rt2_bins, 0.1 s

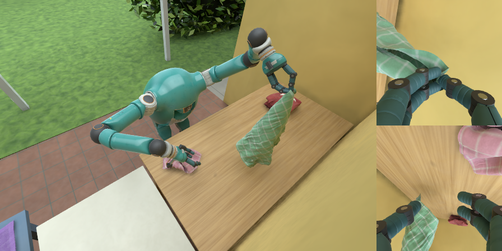R 527 -188 981, 23 67 -71, -97 6 -25, 52, tips 0 -35 146, 12 34 146, -12 34 146. L 633 169 1337, 84 8 -53, 50 26 83, 0, tips 0 7 145, 12 -5 147, -12 -4 146. Base. Camera 869 -476 1763, -53 37 -76, 56 83 2

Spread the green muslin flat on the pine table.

0 128 128 128 128 128 128 150 128 128 128 128 128 128 128 128 128 128 128 130 126 127 135 255 128 128 128 128 128 128 128 128 128 128 128 128
